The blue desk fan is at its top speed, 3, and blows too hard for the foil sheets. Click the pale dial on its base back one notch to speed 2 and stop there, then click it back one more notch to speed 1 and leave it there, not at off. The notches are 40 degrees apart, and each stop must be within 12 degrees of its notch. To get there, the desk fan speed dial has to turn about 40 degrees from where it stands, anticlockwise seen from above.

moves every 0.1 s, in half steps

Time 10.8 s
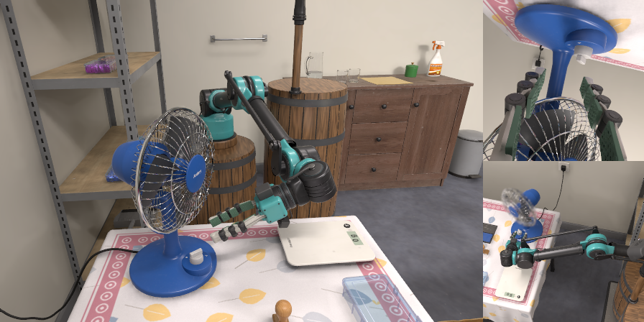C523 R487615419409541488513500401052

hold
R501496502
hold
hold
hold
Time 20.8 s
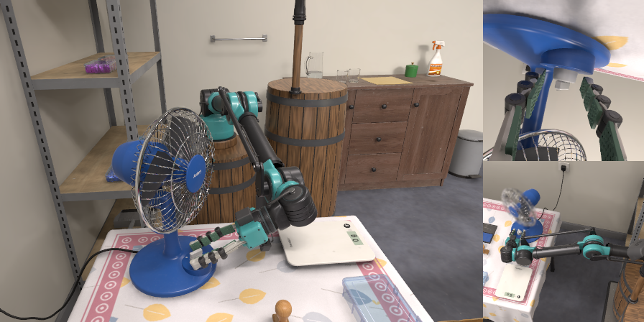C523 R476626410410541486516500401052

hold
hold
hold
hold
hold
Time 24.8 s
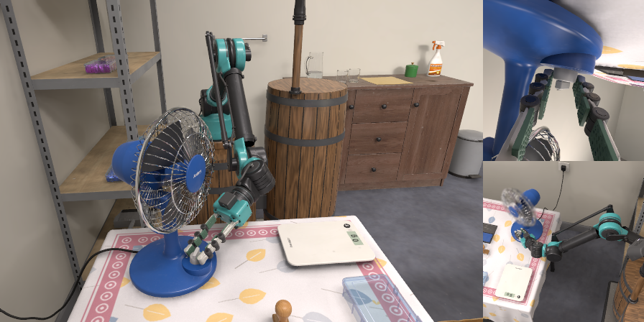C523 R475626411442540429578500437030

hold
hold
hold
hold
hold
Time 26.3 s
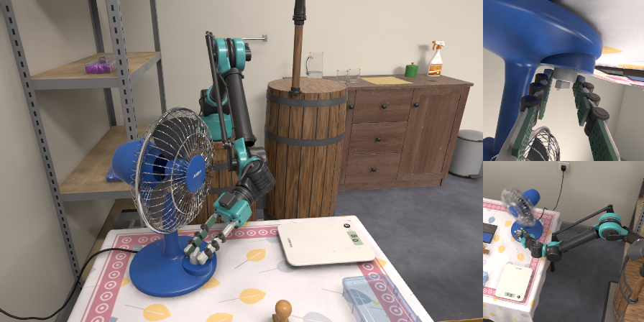C523 R475626411442540429578500437030

hold
hold
hold
hold
hold
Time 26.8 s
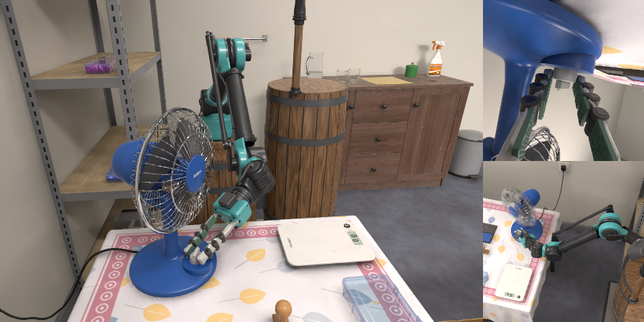C523 R475626411442540429578500437030

hold
hold
hold
hold
hold
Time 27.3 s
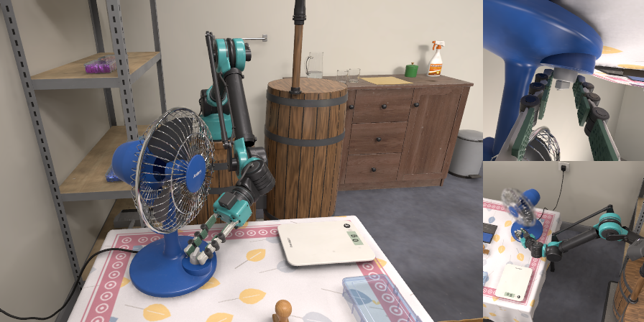C523 R475626411442540429578500437030

hold
hold
hold
hold
hold
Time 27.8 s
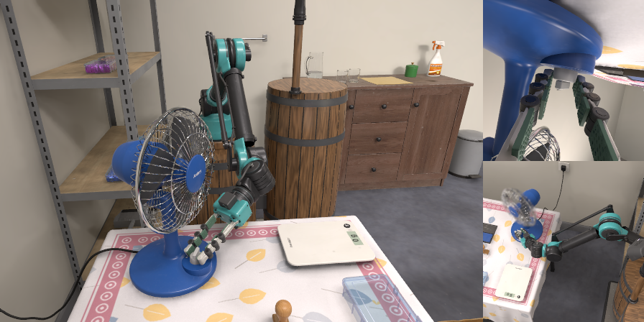C523 R475626411442540429578500437030

hold
hold
hold
hold
hold
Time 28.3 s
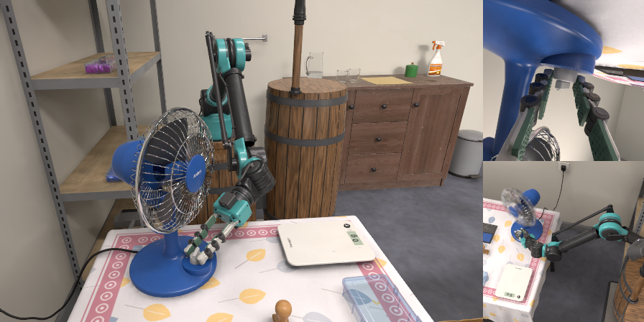C523 R475626411442540429578500437030

hold
hold
hold
hold
hold
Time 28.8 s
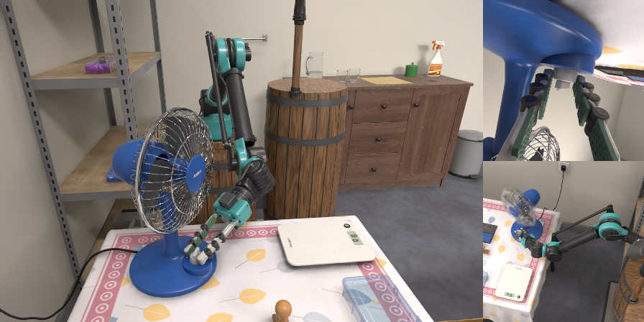C523 R475626411442540429578500437030

hold
hold
hold
hold
hold
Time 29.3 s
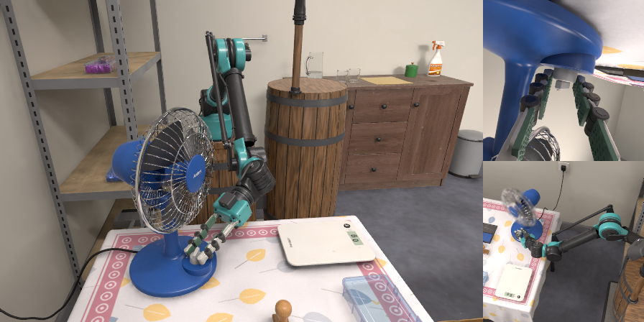C523 R475626411442540429578500437030

hold
hold
R499496505502494499500
R499496505502484499500
R496498505502474499500
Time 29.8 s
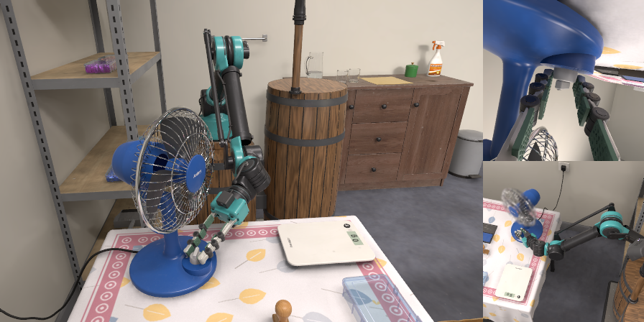C523 R475626412449540424583500444030

R496498505500468500500
R496498505500464500500
R496498505502464499500
R496498505502466499500
R496498505502468499500
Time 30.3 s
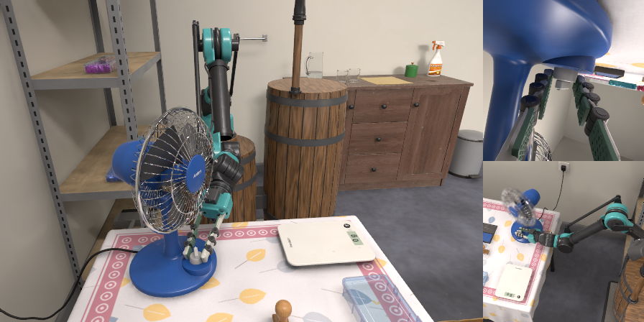C523 R475626412478540411597500476030

R496498505500472500500
R496498505500480500500
R496498505500490500500
hold
R498498504
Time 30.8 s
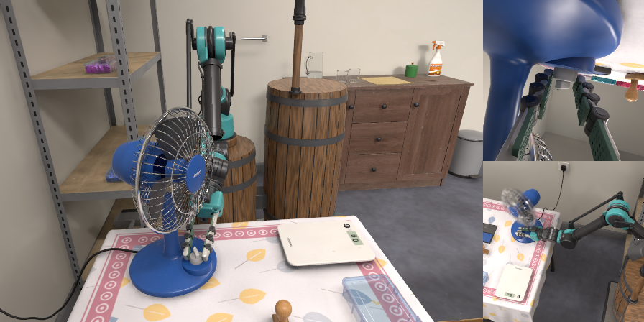C523 R474626412490540409599500489030

hold
hold
hold
hold
hold
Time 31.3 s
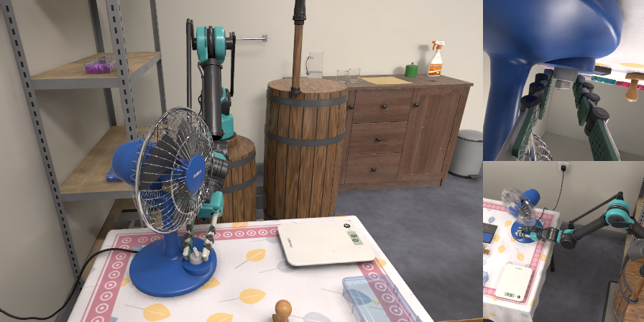C523 R474626412490540409599500489030

hold
hold
hold
hold
hold
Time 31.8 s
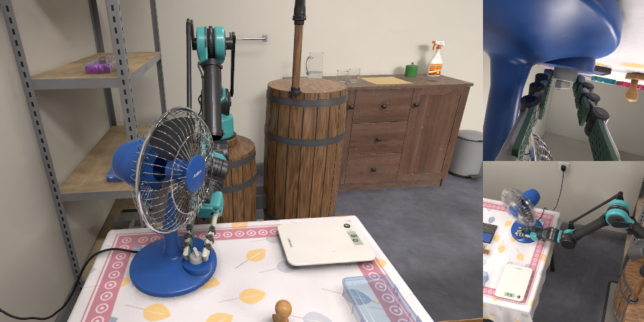C523 R474626412490540409599500489030

hold
R498498504502502499510
R498498504502502499509
hold
hold
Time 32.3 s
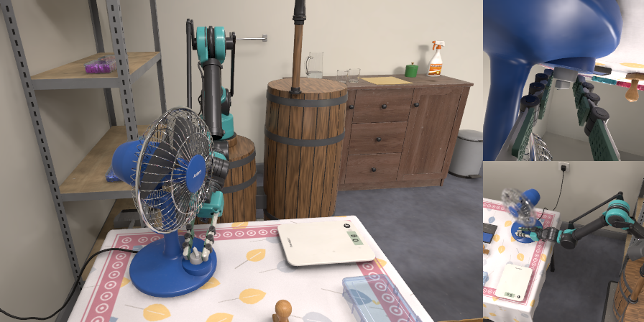C523 R474626412490540409599500489031

hold
hold
R500498500
R502492511
R503486528
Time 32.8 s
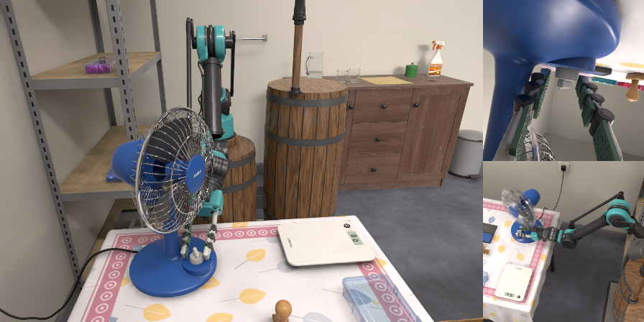C523 R474626414489541409599500488039

R505476548
R508468565
R510460580
R510456592
R511454596
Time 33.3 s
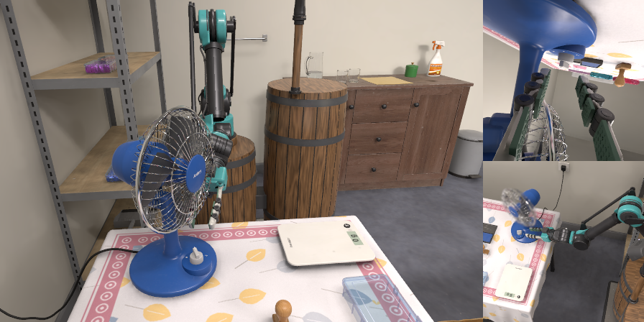C523 R476617434489540409599500488039

R512454598
R512460586
R510466571
R506478545
R502488520
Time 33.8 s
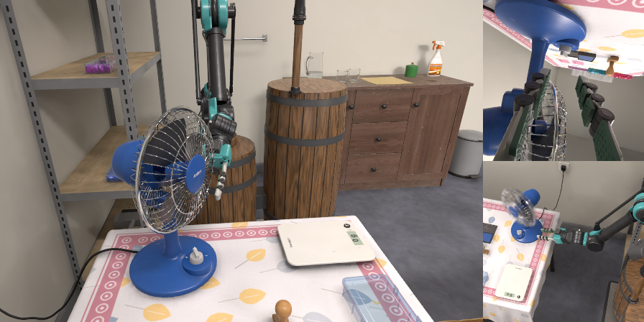C523 R478609452489541409599499488039

hold
hold
R501498502
hold
hold
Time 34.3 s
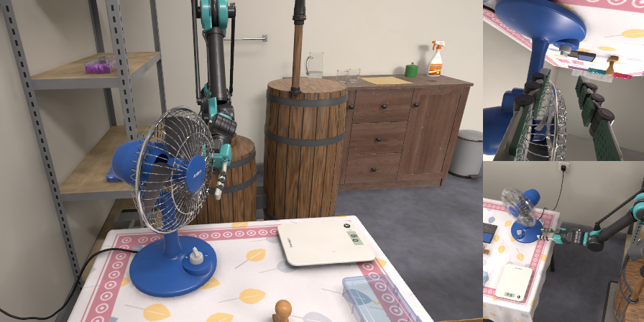C523 R479609452489541409599500488039

hold
hold
hold
hold
hold
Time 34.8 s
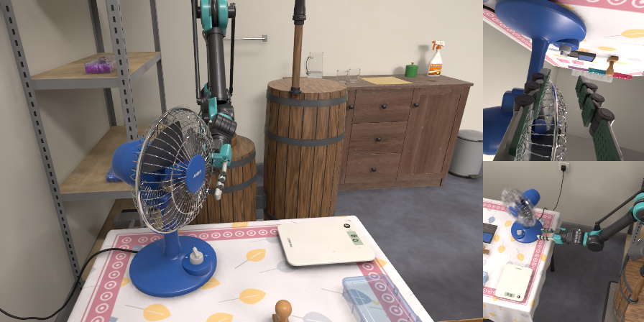C523 R479609452489541409599500488039

hold
hold
hold
hold
hold
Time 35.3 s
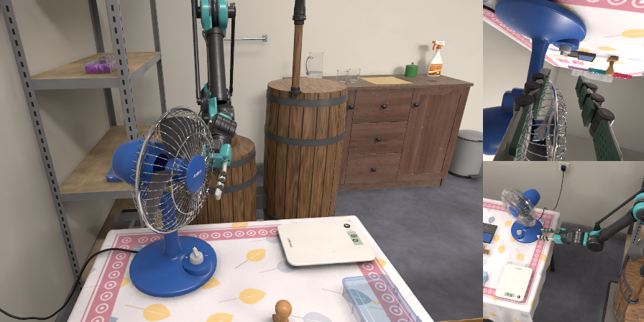C523 R479609452489541409599500488039

hold
hold
hold
hold
hold
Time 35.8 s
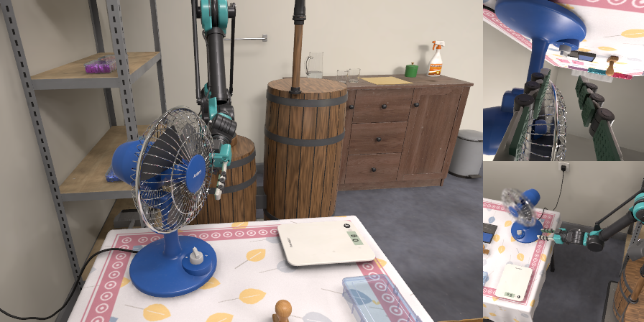C523 R479609452489541409599500488039

hold
hold
hold
hold
hold
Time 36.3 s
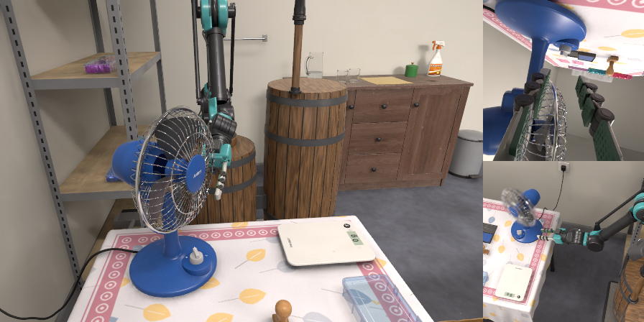C523 R479609452489541409599500488039

hold
hold
hold
hold
hold
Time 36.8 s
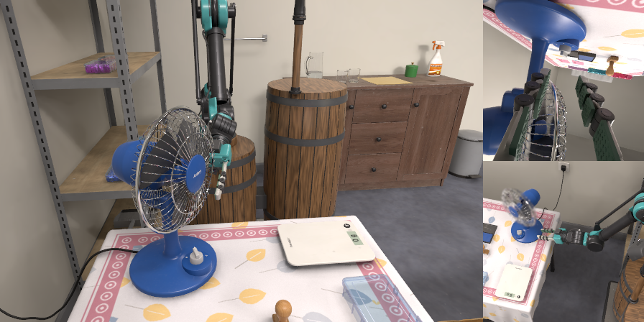C523 R479609452489541409599500488039

hold
hold
hold
hold
hold
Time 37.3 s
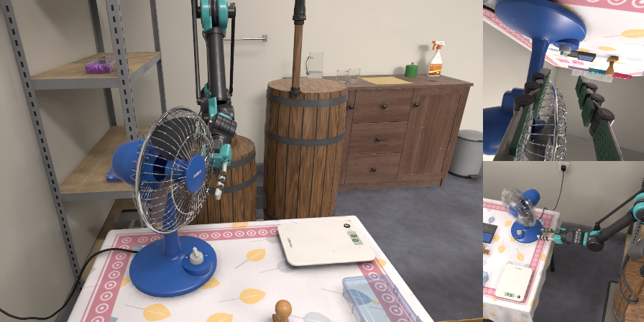C523 R479609452489541409599500488039

hold
hold
hold
hold
hold
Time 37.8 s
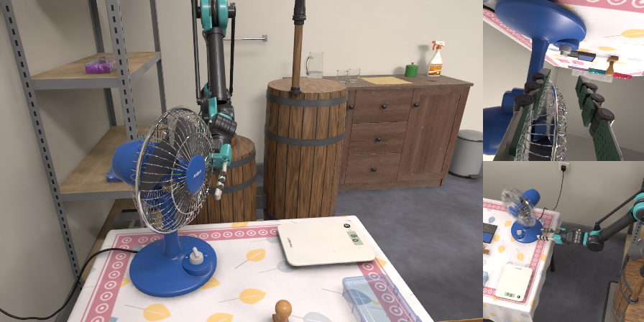C523 R479609452489541409599500488039

hold
hold
hold
hold
hold
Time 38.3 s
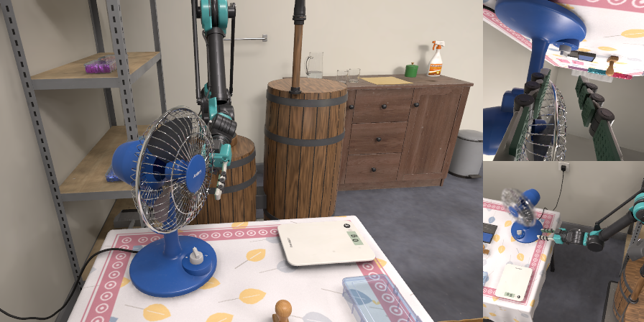C523 R479609452489541409599500488039

hold
hold
hold
hold
hold
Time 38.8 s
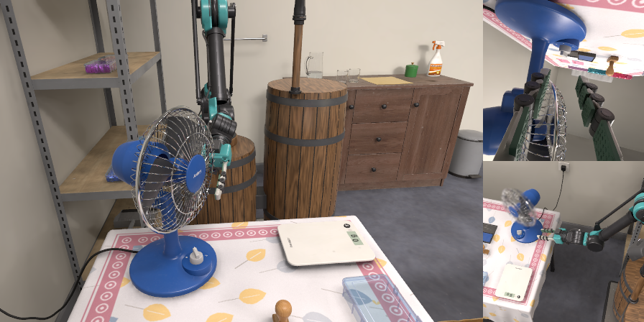C523 R479609452489541409599500488039

done
